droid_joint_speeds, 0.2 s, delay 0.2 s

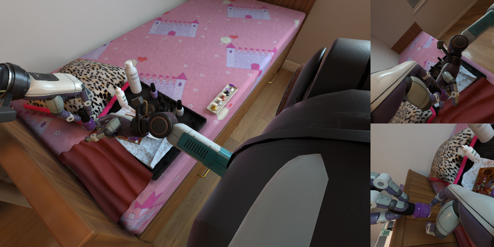R joints -4 14 -1 113 63 -36 63, 508 -110 194, 38 92 4, 85 -33 -42, 14, tips 7 21 121, 21 69 123, 7 32 69, -7 29 65, -16 30 56. L joints 95 19 -95 93 100 -49 -24, 493 -124 274, 3 -1 -100, 4 100 -1, 15, tips 15 -32 121, 23 -62 123, 6 -63 123, -8 -28 65, -16 -31 56. Torso joints 299. Camera 116 -58 616, 36 -47 -81, -79 -61 0

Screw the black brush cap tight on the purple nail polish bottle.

[0.00, 0.00, 0.00, 0.00, 0.00, 0.00, 0.00, 0.85, 0.000, 0.000, 0.000, 0.000, 0.000, 0.000, 0.000, 0.000, 0.000, 0.000, 0.000, 0.000, 0.000, 0.000, 0.000, 0.00, 0.00, 0.00, 0.01, 0.00, 0.00, 0.00, 1.00, 0.000, 0.000, 0.000, 0.000, 0.000, 0.000, 0.000, 0.000, 0.000, 0.000, 0.000, 0.000, 0.000, 0.000, 0.000, 0.001]
